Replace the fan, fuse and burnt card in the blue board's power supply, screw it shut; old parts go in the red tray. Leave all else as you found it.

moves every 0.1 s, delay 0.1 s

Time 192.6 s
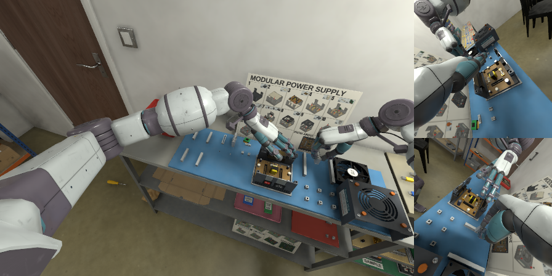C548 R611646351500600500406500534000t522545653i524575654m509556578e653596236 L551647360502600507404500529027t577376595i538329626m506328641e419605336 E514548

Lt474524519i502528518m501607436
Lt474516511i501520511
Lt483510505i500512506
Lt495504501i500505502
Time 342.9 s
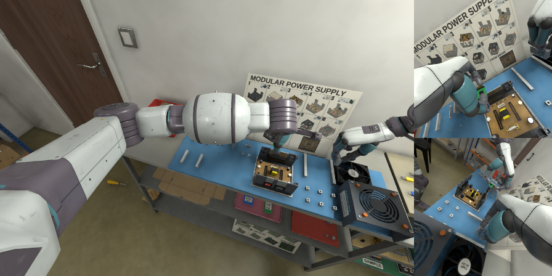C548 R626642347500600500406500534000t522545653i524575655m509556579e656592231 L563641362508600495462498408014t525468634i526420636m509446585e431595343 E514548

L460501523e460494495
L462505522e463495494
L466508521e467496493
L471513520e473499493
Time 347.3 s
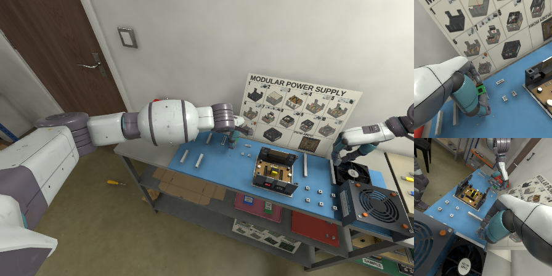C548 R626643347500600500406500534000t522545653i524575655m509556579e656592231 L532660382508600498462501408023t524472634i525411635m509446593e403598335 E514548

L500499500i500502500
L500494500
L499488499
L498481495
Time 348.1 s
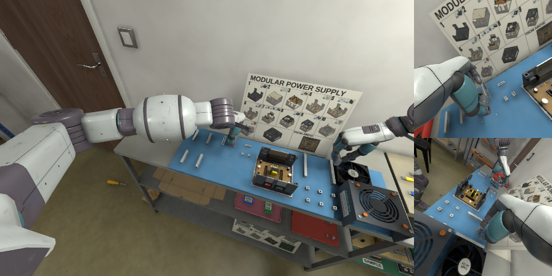C548 R626643347500600500406500534000t522545653i524575655m509556579e656592231 L530652379506600503455505411021t524471634i525413635m509446593e400594336 E514548

L498499494512515505500e490492500
L499500493512516505500e490493499
L498502492512516505500
L498500493512516505500
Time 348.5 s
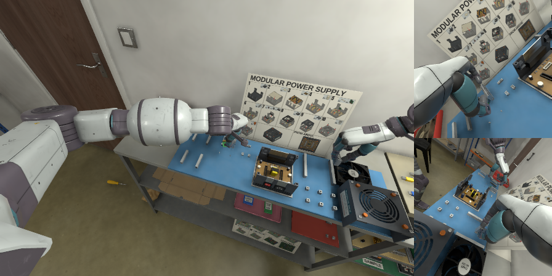C548 R626642346500600500406500534000t522545653i524575655m509556579e656592231 L530651377502599517439514422022t524471634i525412635m509446593e397592335 E514548

L498501493512515505500
L498500493512515505500
L498501494512516505500
L497501494512516505500
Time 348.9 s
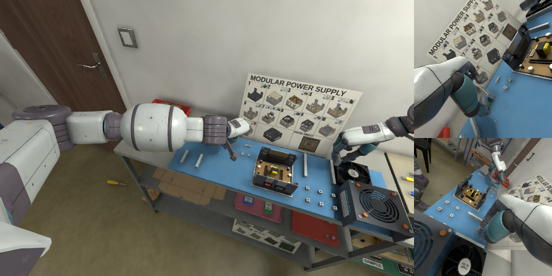C548 R626642347500600500406500534000t522545653i524575655m509556579e656592231 L529651375500593536421522443022t524471634i525412635m509446593e392590334 E514548

L497501493511516504500e489492497
L497501494511515504500e489491498
L497501494512515505500e490492497
L497502493512515505500e490493496
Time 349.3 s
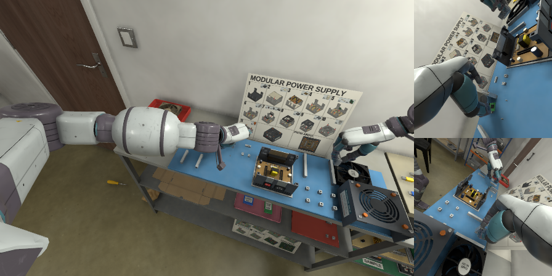C548 R626642346500600500406500534000t522545653i524575655m509556579e656592231 L528651373504586551409524466022t524471634i525412635m509446593e388587332 E514548

L497500494512516505500
L497501494512516505500
L497502494511516505500
L496502495511515505500
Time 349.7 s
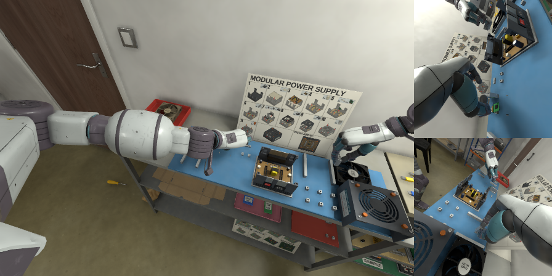C548 R626643347500600500406500534000t522545653i524575655m509556579e656592231 L527651371511576564403521492022t524471634i525412635m509446593e384584331 E514548

L496501495512515505500
L497501494512516505500
L497501495511515505500
L497501496510514504500
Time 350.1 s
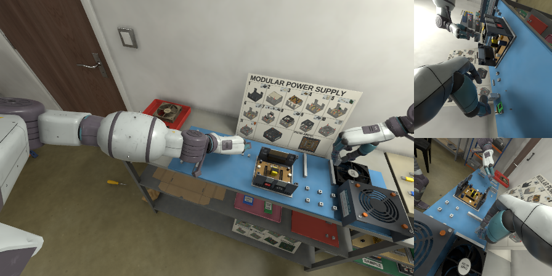C548 R626643347500600500406500534000t522545653i524575655m509556579e656592231 L526651369521566572402513517022t524471634i525412635m509446593e380581330 E514548

L497502496509512504500
L497501497507509503500
L498500498505506502500
hold
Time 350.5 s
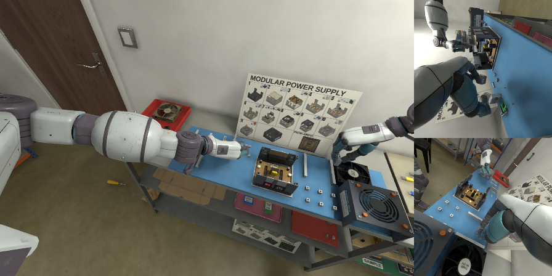C548 R626643347500600500406500534000t522545653i524575655m509556579e656592231 L525651367530558576406506533022t524471634i525412635m509446593e378578329 E514548

hold
hold
Lt500501503i499497505
Lt500510513i497486515
Lt501526519i496471518
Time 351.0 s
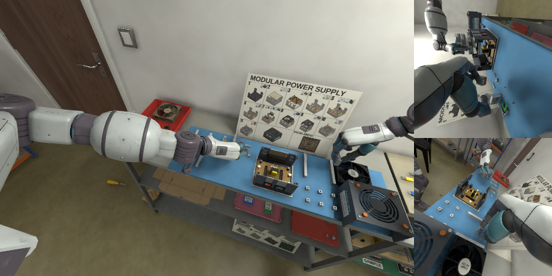C548 R626643347500600500406500534000t522545653i524575655m509556579e656592231 L525651367531557576406505534024t524472636i524410639m509446593e378578329 E514548

Lt499532515i498468511
Lt499529505i500476502
Lt497516499
Lt498508498
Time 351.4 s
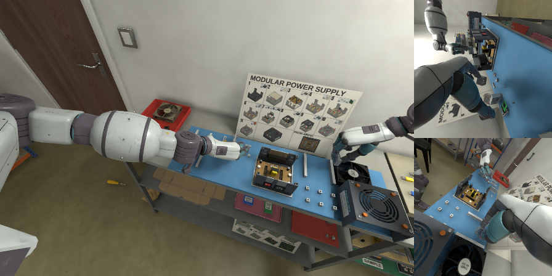C548 R626643347500600500406500534000t522545653i524575655m509556579e656592231 L525651367531557576406505534078t523508653i521372653m509446593e378578329 E514548

Lt498504499i500499500
hold
Lt500501500
hold
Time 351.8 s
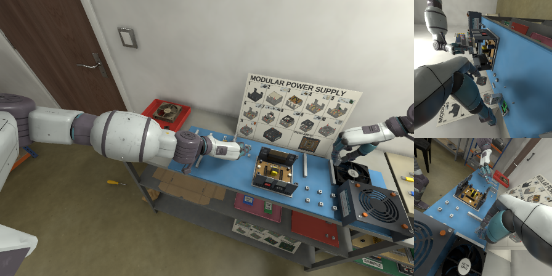C548 R626643347500600500406500534000t522545653i524575655m509556579e656592231 L525651367531557576406505534084t521514652i522372653m509446593e378578329 E514548

Lt500499500i500501500
L499500503497500502500t500496501i500504501
L498500506494500504500t500493501i500507501e508475513
L497498508492499505500t500491501i500507500e511465517
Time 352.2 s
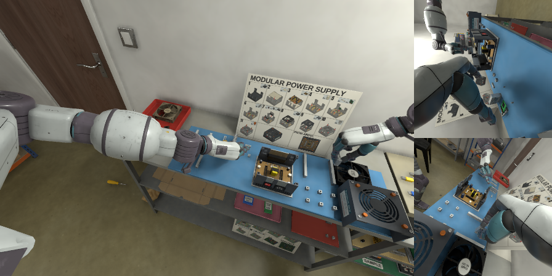C548 R626642347500600500406500534000t522545653i524575655m509556579e656592231 L525651368529560574406504534076t521510653i522381656m509446593e380574332 E514548

L496499508491499506500t500490501i500506499e514461518
L496498509490499507500t500489500i500505498e516459518
L496498509490499507500t500489500i500506499e519456518
L496499509490499507500t500489500i500508500e522454517
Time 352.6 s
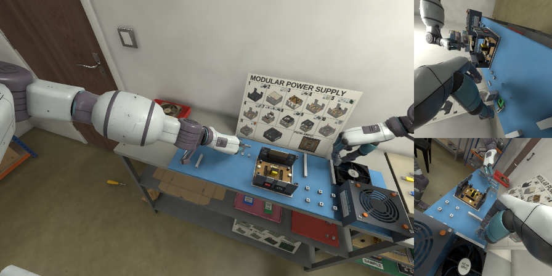C548 R626642347500600500406500534000t522545653i524575655m509556579e656592231 L522651371523571566405500532058t521496653i522389655m509446593e385559338 E514548

L496499509490499508500t500490500i500509500e525453516
L497498509490499508500t500490500i500510500e528451515
L496499509489498507500t500490500i500510500e533448514
L497499509489498507500t500490500i500511500e538445513
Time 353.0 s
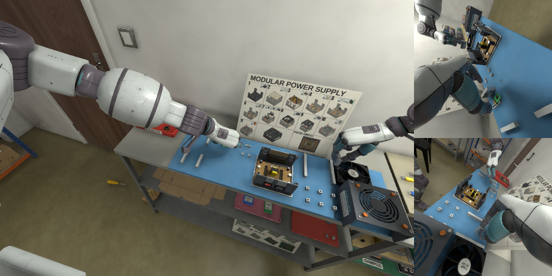C548 R626643347500600500406500534000t522545653i524575655m509556579e656592231 L520651375514581556405495531039t521484653i522401655m509446593e395541344 E514548

L497498510490499507500t500491500i500510500e545442511
L497500508491499507500t500492500i500505500
L497499507492499507500t500498500i500503500e547452506
L497500506493499506500t500502500i500501500e541461503
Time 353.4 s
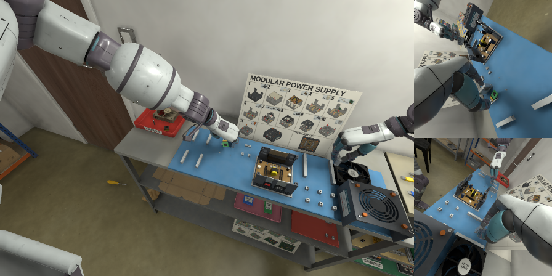C548 R626643347500600500406500534000t522545653i524575655m509556579e655592231 L518651378506589546405490531026t521474653i522410655m509446593e412520347 E514548

L497500505495499504500t500498499i500505499m500500499e528475501
L498498505496499503500t500499500i500501500m499500500e515487500
L498500502496499503500t500498500i500501500e507497501
L499501502496499503500t500499500i500499500
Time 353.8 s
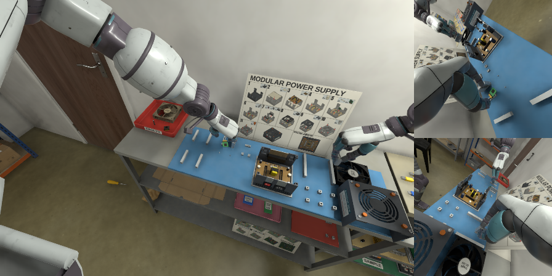C548 R626643347500600500406500534000t522545653i524575655m509556579e655592231 L517651380502591541405488530024t521474653i522412655m508446593e418514347 E514548

L500499503496500502500i500499500
L499500502496500502500
L496500505494499504500e480527501
L497499508493499505500e482531501
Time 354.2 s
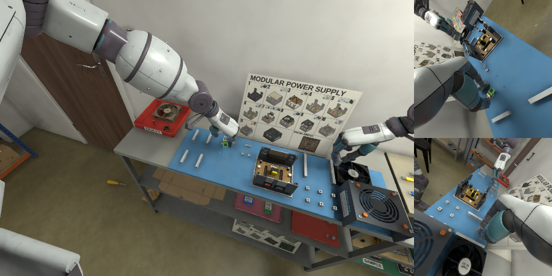C548 R626643346500600500406500534000t522545653i524575655m509556579e656592231 L517651380498593536406486531024t522473653i522411655m508446593e414520347 E514548

L496501508492499505500e486531501
L497500507494499504500e493521501
L499499504496500503500
hold
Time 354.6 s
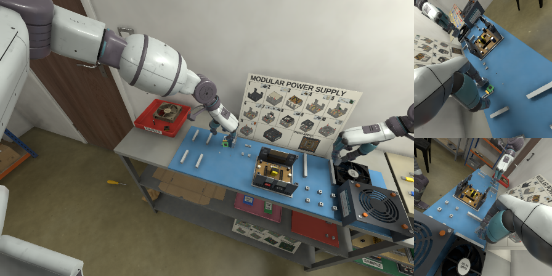C548 R626643347500600500406500534000t522545653i524575655m509556579e656592231 L515651383491596526407482531024t522473653i522411655m508446593e409532348 E514548

L500499500500500500500
hold
hold
hold
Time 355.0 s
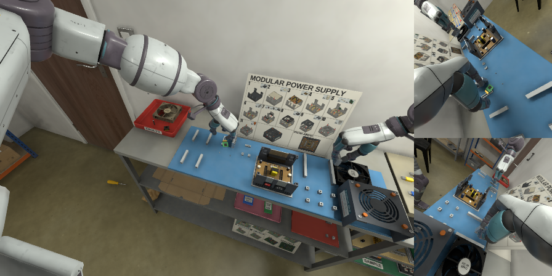C548 R626642347500600500406500534000t522545653i524575655m509556579e656592231 L515651383491596526407482531024t522473653i522411655m508446593e409532348 E514548

L499506506e496513500
L497512512e493525500
L495517515
L495515515
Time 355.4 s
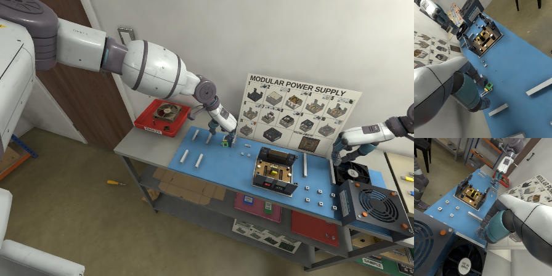C548 R626643347500600500406500534000t522545653i524575655m509556579e656592231 L514655387491596526407482531024t522473653i522411655m508446593e407539348 E514548

L497512510
L499510504
L501508501
L500507500
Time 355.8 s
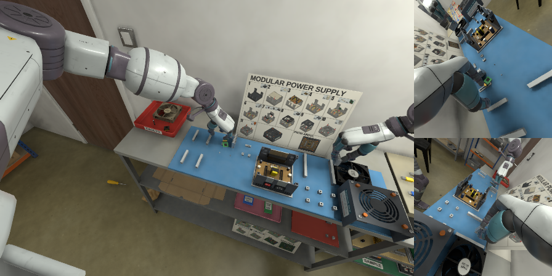C548 R626643347500600500406500534000t522545653i524575655m509556579e656592231 L513659390491596526407482531024t522473653i522411655m508446593e407543349 E514548

L500505500
hold
hold
hold
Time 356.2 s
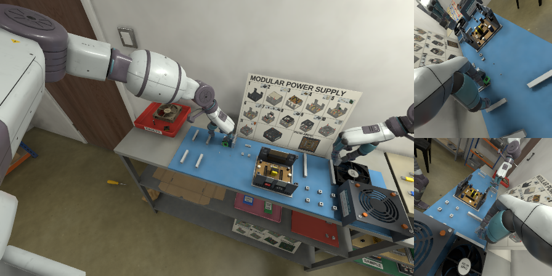C548 R626643347500600500406500534000t522545653i524575655m509556579e656592231 L513661390491596526407483531024t522473653i522411655m508446593e408544349 E514548

hold
L499501499
L499501497
L499501495
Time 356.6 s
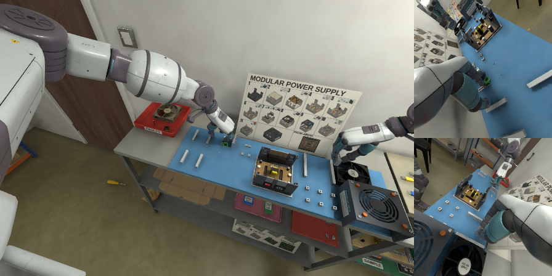C548 R626643347500600500406500534000t522545653i524575655m509556579e655592231 L513661389491596526407483531024t522473653i522411655m508446593e407544349 E514548

L500501495
L500501495
L500501496i500501500
L499501496
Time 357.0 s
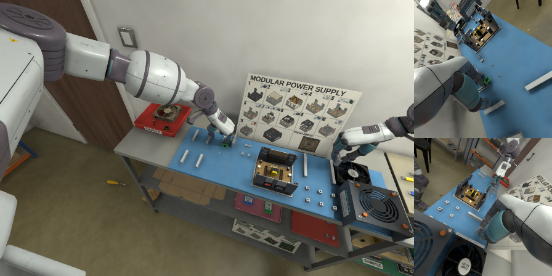C548 R626643347500600500406500534000t522545653i524575655m509556579e656592231 L513661387491596526407483531024t522473653i522411655m508446593e407543349 E514548

L499501496
L499501495
L500501495
L500501496
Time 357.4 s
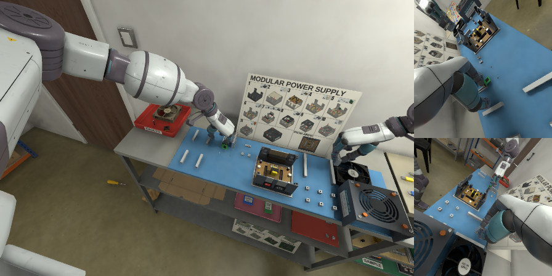C548 R626643347500600500406500534000t522545653i524575655m509556579e656592231 L513661386491596526406483531024t522473653i522411655m508446593e407543348 E514548

L500501496
L499501496
L499501496
L500500497
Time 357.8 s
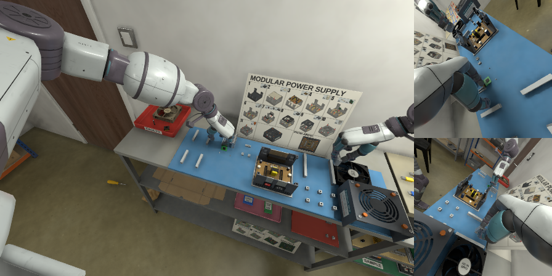C548 R626643347500600500406500534000t522545653i524575655m509556579e656592231 L513662384491596526407482531024t522473653i522412655m508446593e406542348 E514548

L500501496
L500502496
L500502496
L500502496
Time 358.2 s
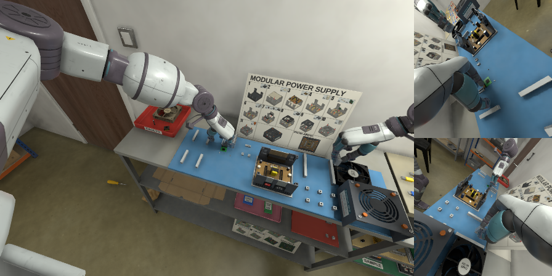C548 R626643347500600500406500534000t522545653i524575655m509556579e656592231 L513662383491596526407482531024t522473653i522412655m508446593e406542348 E514548

L500502495i500499500
L499502495
L499501496
hold
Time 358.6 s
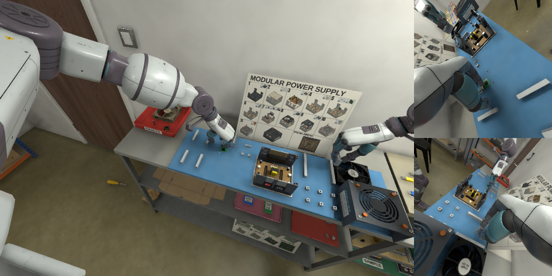C548 R626643347500600500406500534000t522545653i524575655m509556579e656592231 L513663381491596526407483531024t522473653i522411655m508446593e406542348 E514548

L500500499
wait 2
L501490499499499500500
L502481499497498499500
L504480497492495496500
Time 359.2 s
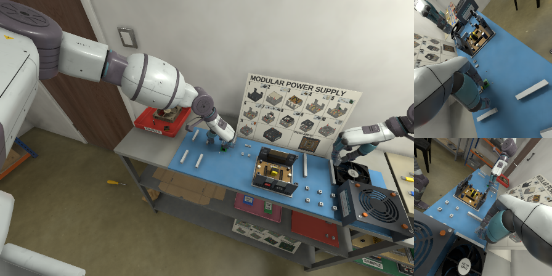C548 R626643347500600500406500534000t522545653i524575655m509556579e656592231 L513660380491596525406483530024t522473653i522411655m508446593e405540347 E514548

L506488494487493494500
L506493494486492494500
L506494495487492494500e493514497
L505496496490494495500
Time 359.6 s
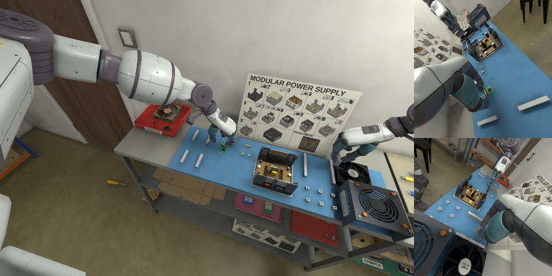C548 R626643347500600500406500534000t522545653i524575655m509556579e656592231 L515655378495599511403493524024t522473653i522411655m508446593e401545347 E514548

L504498497493496496500
L502499498496497498500
hold
L500499500500500500500
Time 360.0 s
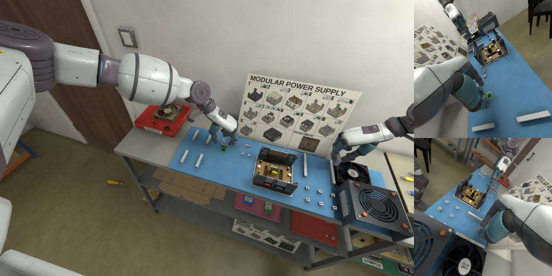C548 R626643347500600500406500534000t522545653i524575655m509556579e655592232 L517654376500600500402500518024t522473653i522411655m508446593e400549346 E514548

hold
hold
Lt499504501i499495501
Lt500513502i499485502
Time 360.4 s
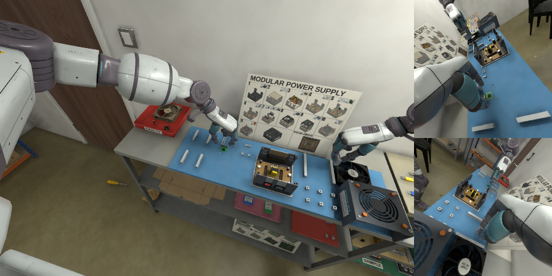C548 R626643347500600500406500534000t522545653i524575655m509556579e656592232 L517654376500600500402500518024t522473653i522411655m508446593e400549346 E514548

Lt500527502i499471501
Lt501530500i500472499
Lt501522498i501481497
Lt500515496i500488496
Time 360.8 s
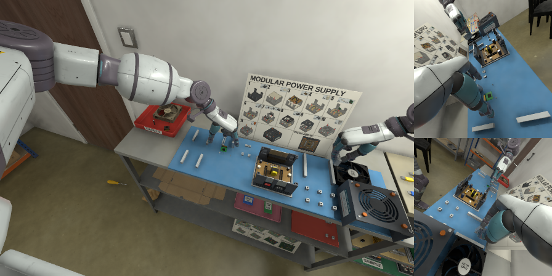C548 R626643347500600500406500534000t522545653i524575655m509556579e656592232 L517654376500600500402500518073t522506654i522378655m508446593e400549346 E514548

hold
Li500493498
hold
L500501500500498500500t500493501i500503500
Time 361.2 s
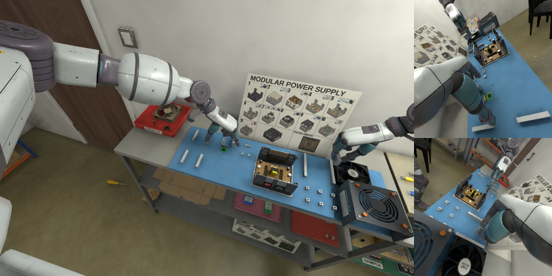C548 R626643347500600500406500534000t522545653i524575655m509556579e656592232 L517654376500600500402500518083t521513652i522374654m508446593e400549346 E514548

L500501500500494500500t500489501i500510501
L500500500500488500500t500487501i500510501
L499500499500484500500t500488500i500508500
L499501499500481500500t500489500i500508500e502476501
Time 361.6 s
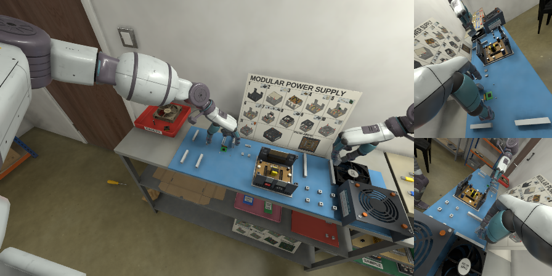C548 R626643347500600500406500534000t522545653i524575655m509556579e656592231 L517654376500600500400500503063t522499653i522384655m508446593e400544346 E514548

L500501499500481500500t500489500i500510500
L500501499500481500500t500491497i499511497e516465503
L501499500501483500500t501490491i500511491e514471502
L500500499500485500500t502489484i502510487e500494499
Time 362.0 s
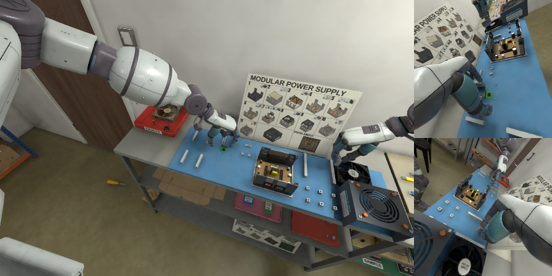C548 R626642347500600501406500534000t522545653i524575655m509556579e656592231 L517654376500600500402500480045t522487651i521397653m508446593e403535346 E514548

L499503497500485500500t502492485i503509484e483524496
L499500500500482500500t501494489i502508489
L498500502501480500500t500493495i501503495
L499501501501479500500t500495498i500503499
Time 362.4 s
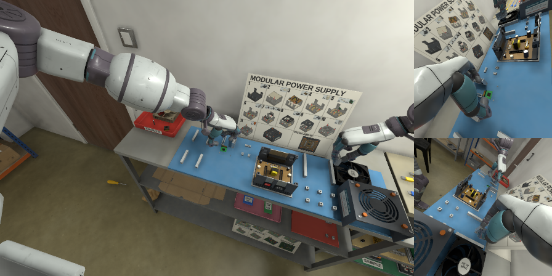C548 R627643347500600500406500534000t522545653i524575655m509556579e656592231 L517655375500600499411499455026t524475634i525410635m508446593e397542344 E514548

L500500500501479500500t500498500i500503500
L501500500501479500500
L500501499501480500500i500501500
L499502500501480500500t500498499i500502499m501500499
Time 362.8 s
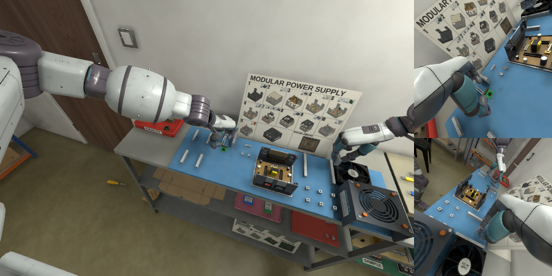C548 R626643347500600500406500534000t522545653i524575655m509556579e655592231 L517655375500600500428500431023t524473634i525412635m508446593e393553343 E514548

L499502499500480500500t500500499i500501500m501500500
L500502499500479500500t500499500i500499500
L500502499500479500500i500499500e510511504
L500501499500480501500
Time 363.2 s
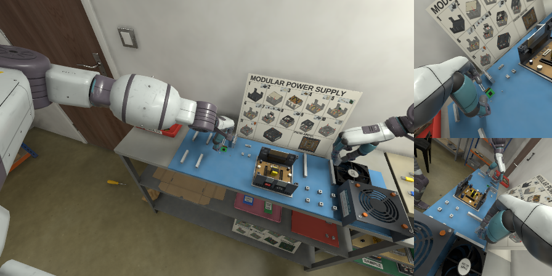C548 R626643347500600500406500534000t522545653i524575655m509556579e656592231 L517655375501600499451500413022t524471633i525412635m509446593e395559343 E514548

L500501499500480501500
L500502499501480501500
L500504499501480500500
L500505498500480500500e517511505
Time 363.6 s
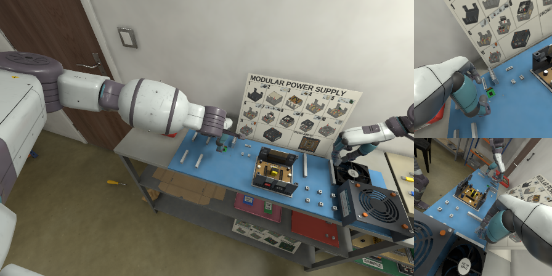C548 R626642347500600500406500534000t522545653i524575655m509556579e656592231 L516656375501600500477501403021t524471633i525412635m509446593e399564344 E514548

L500505499500479500500e519509506
L501505500501479500500
L501506499501480500500
L500505499500480500500
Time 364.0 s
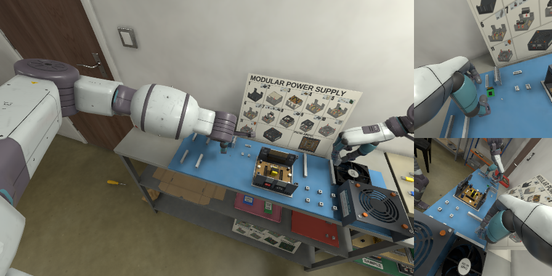C548 R626643347500600500406500534000t522545653i524575655m509556579e655592231 L516657375503600502506501400021t524471633i525412635m509446593e406569346 E514548

L500505499500480500500e520511504
L500505499500480500500e521508505
L501505500500480500500e523504506
L501505500500480500500e522506505
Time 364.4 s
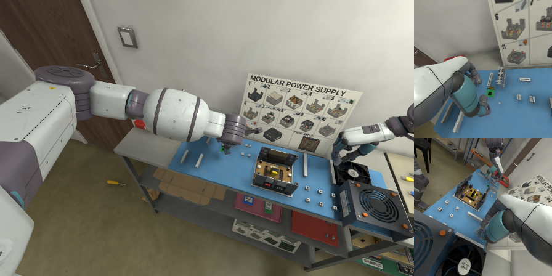C548 R626643347500600500406500534000t522545653i524575655m509556579e656592231 L517659375504600503535501406021t524471633i525412635m509446593e414572348 E514548

L501504500501480500500e521509503
L501505499500479500500e520513501
L501505499500479500500e519514501
L501505499500480500500e518514500
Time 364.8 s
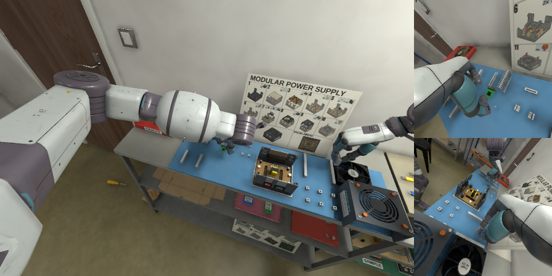C548 R626643347500600500406500534000t522545653i524575655m509556579e656592231 L517661375504600504558501418021t524471633i525412635m509446593e419576348 E514548

L500506500501480500500e517514499
L501504501501480499500e516514499
L501505499500480499500e516514498
L501505499500480499500
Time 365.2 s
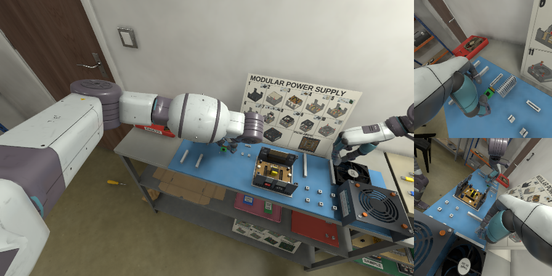C548 R626643347500600500406500534000t522545653i524575655m509556579e656592231 L517662375504600506578501438021t524471633i525412635m509446593e426581348 E514548

L501503500501481500500
L500504500500482500500
L501505500500484500500
L500502501501488500500
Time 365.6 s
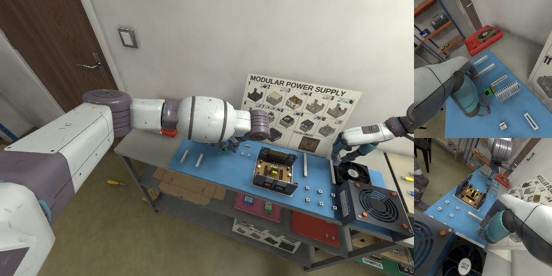C548 R626643347500600500406500534000t522545653i524575655m509556579e655592231 L517664375503600508593500463021t524471633i525412635m509446593e432589346 E514548

L500502500500492500500
hold
hold
hold
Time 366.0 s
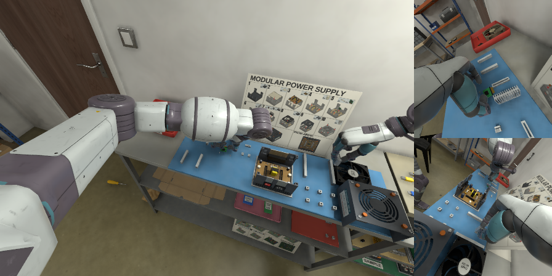C548 R626643347500600500406500534000t522545653i524575655m509556579e656592232 L517665375502600508595500470021t524471633i525412635m509446593e434591346 E514548

L503506502501499501500e506500501
L505512503501497502500e512503500
L504514502e511505499
L501511501
